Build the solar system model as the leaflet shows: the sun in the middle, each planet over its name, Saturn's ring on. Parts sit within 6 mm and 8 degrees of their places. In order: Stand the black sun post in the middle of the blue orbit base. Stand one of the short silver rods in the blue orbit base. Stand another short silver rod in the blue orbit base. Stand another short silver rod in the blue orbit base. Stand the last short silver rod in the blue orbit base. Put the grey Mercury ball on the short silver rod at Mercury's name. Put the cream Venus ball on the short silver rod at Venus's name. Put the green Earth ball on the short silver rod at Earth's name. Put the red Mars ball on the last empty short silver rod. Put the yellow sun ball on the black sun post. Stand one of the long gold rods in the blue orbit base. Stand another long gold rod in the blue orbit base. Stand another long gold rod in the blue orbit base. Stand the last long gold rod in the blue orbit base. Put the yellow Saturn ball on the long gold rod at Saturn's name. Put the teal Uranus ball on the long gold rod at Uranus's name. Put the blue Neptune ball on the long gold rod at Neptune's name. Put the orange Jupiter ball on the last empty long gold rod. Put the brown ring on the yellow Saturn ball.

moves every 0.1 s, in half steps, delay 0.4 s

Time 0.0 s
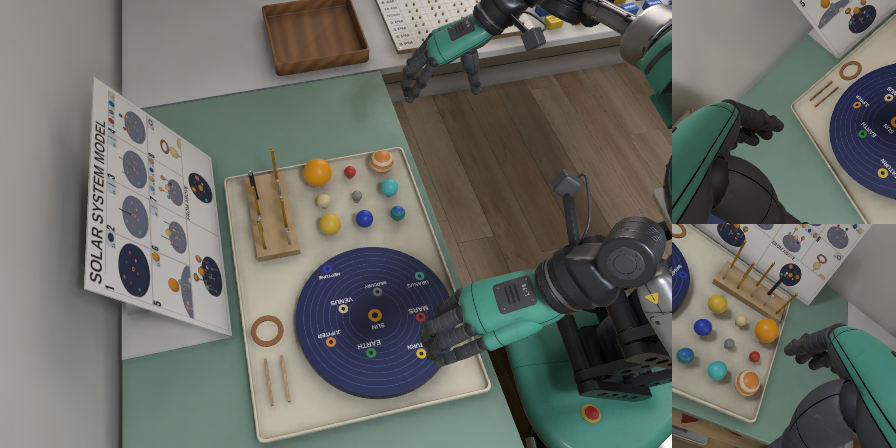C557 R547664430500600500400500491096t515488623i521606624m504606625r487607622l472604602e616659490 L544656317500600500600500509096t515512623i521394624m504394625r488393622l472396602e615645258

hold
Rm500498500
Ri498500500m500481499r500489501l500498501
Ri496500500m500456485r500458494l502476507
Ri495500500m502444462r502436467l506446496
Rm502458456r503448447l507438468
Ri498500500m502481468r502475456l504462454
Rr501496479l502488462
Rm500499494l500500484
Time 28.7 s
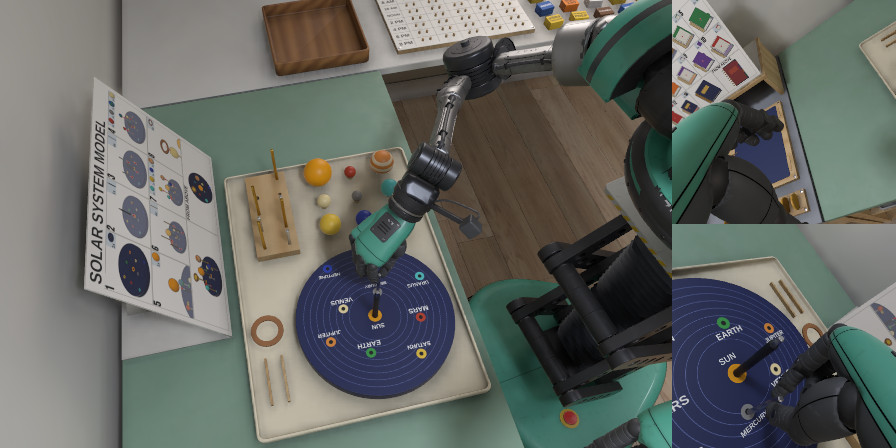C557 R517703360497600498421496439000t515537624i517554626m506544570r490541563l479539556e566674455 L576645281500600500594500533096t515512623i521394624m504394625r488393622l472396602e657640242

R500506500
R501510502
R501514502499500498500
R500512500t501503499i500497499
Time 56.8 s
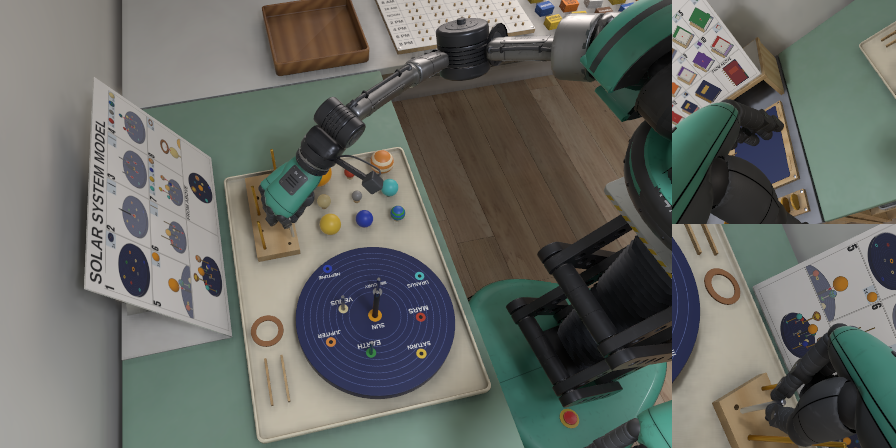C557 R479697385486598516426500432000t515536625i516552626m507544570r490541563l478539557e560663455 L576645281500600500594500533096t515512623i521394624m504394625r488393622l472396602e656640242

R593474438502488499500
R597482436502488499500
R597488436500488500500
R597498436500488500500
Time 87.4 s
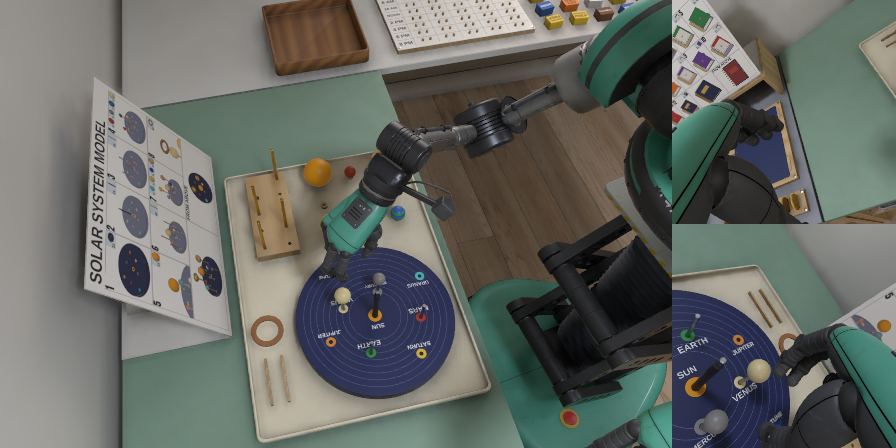C557 R508693364500600501424500435042t515519624i524575625m506575626r490541566l479539560e571691431 L576645281500600500595500533096t515512623i521394624m504394625r488393622l472396602e657640242

R552530595501482497500
R550536589501482497500
R542542575502486499500
R531542558502490499500e570506525
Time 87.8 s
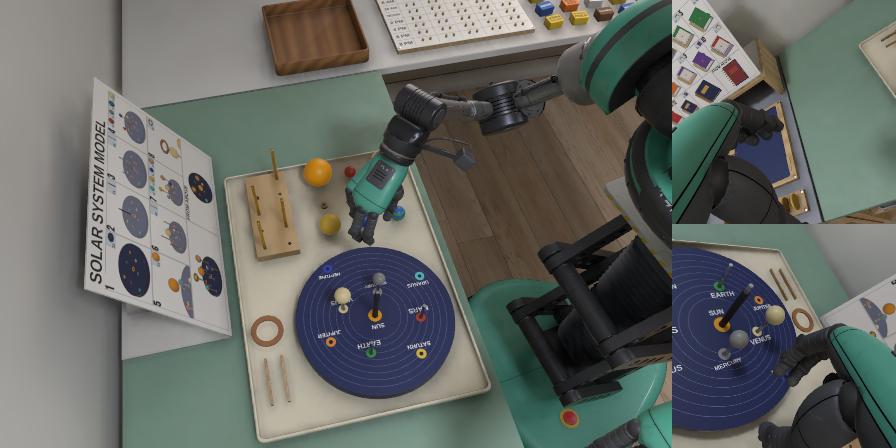C557 R519696383499600500433500425042t515519624i524575625m506575626r490541566l479539560e583694447 L576645281500600500594500533096t515512623i521394624m504394625r488393622l472396602e657640242

R520540537e551506511
R510532517
R504518507
hold
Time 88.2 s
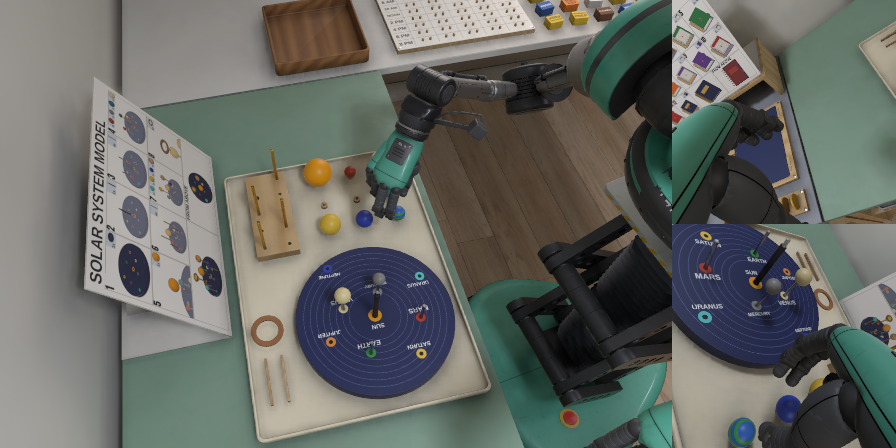C557 R528703399499600500442500419042t515519624i524575625m506575626r490541566l479539560e599694460 L576645281500600500594500533096t515512623i521394624m504394625r488393622l472396602e657640242

hold
R500500500
hold
hold
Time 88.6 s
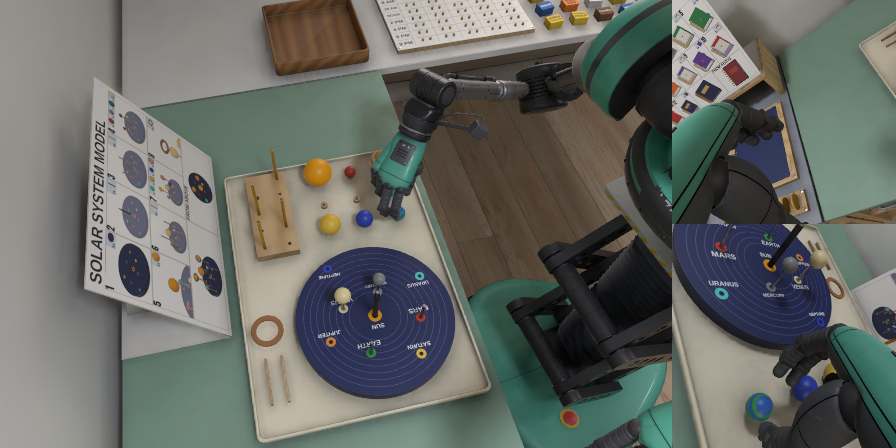C557 R530708403500600501443501418042t515519624i524575625m506575626r490541566l479539560e607695462 L576645281500600500594500533096t515512623i521394624m504394625r488393622l472396602e657640242

R500510500
R500522500
R500532500
R500534500t500503500i500498500m500497499
R500530500t500505500i500496500m500494499
R500524500t500505500m500495500
R500514500t500504500i500496500m500496500
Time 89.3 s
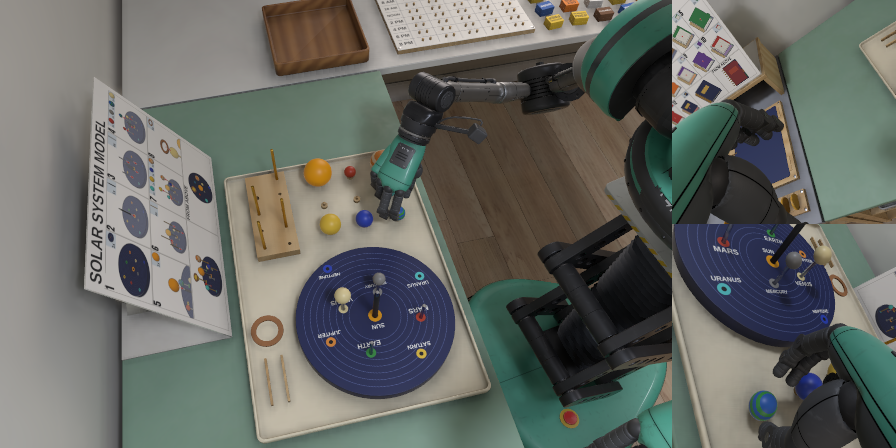C557 R530711403500600501443501418042t515519624i524575625m506575626r490541566l479539560e608695462 L576645281500600500594500533096t515512623i521394624m504394625r488393622l472396602e657640242

R500506500500498500500t500504500i500496500m500496500
Ri500496500m500495500
Rt500504500i500496500
Rt500504500i500496500m500496500
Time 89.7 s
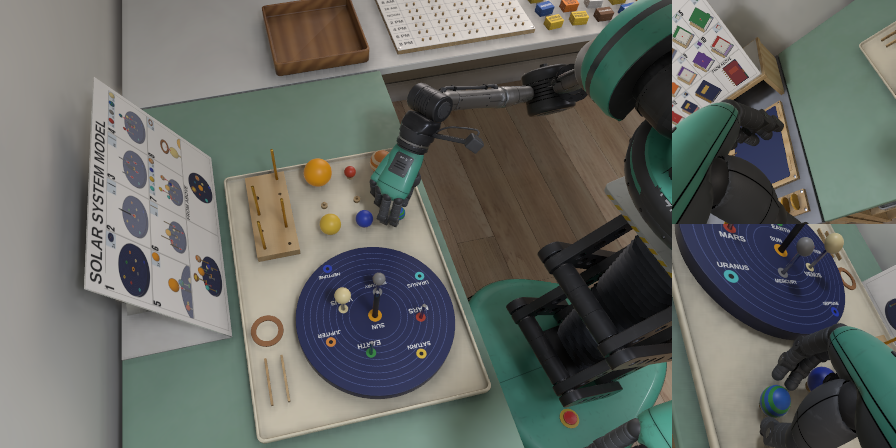C557 R530717403500600501443501418033t515523624i524572625m506570625r490541566l479539560e611696461 L576645281500600500594500533096t515512623i521394624m504394625r488393622l472396602e657640242

Rt500499500i500496500m500501500
Rt500501500i499500500m500499500
R500494500t500507499i499499500m500497499r500500499l500500499
R500486500i499500500m500497499r500500497l501500497
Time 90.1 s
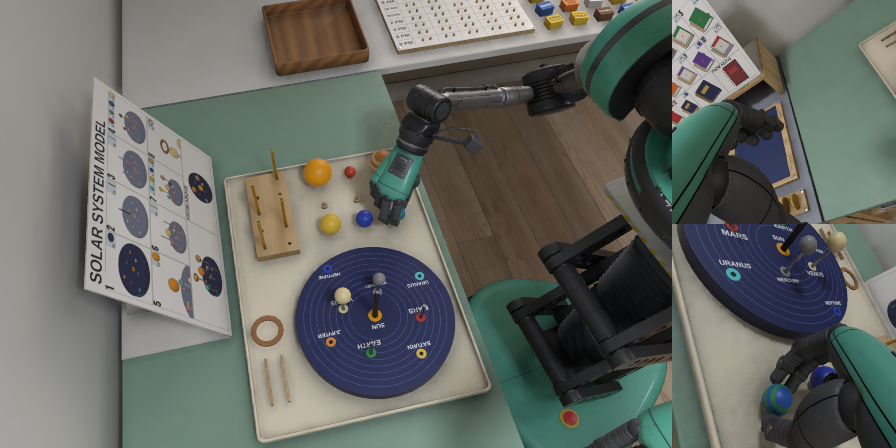C557 R530717403500600501443501418026t515526624i524567625m506566625r490541566l479539560e611696461 L576645281500600500594500533096t515512623i521394624m504394625r488393622l472396602e657640242

R500478500t500506499i500498500
R501472497m500497499r500500497
R496464486i500497499r500501498l500501498
R493456469r500501498
